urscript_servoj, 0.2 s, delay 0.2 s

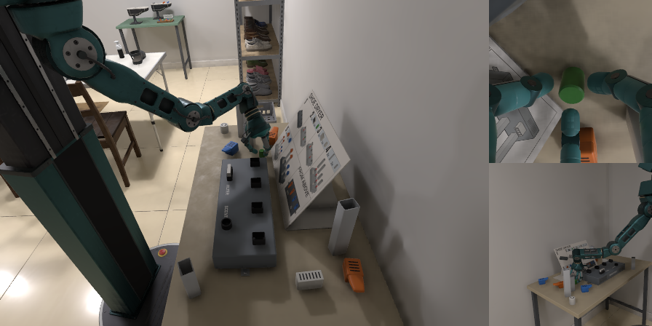R joints -59 37 55 -41 -97 -70, 411 395 36, 13 11 -99, -63 78 0, 35, tips 0 -26 152, 23 13 152, -22 13 153. Torso joints 668. Base. Camera 553 -496 689, -19 76 -62, 98 20 -6
servoj([-1.0304, 0.6447, 0.9563, -0.7140, -1.6893, -1.2169])
rq_move(194)
set_thumb([0.000, -0.026, 0.152])
set_index([0.023, 0.013, 0.152])
set_middle([-0.022, 0.013, 0.153])
set_torso([0.668])
set_base([0.000, 0.000, 0.0000])

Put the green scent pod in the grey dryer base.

servoj([-1.0306, 0.6468, 0.9325, -0.7127, -1.6722, -1.2023])
rq_move(218)
set_thumb([0.000, -0.020, 0.152])
set_index([0.017, 0.009, 0.152])
set_middle([-0.014, 0.008, 0.153])
set_base([0.000, 0.000, 0.0004])
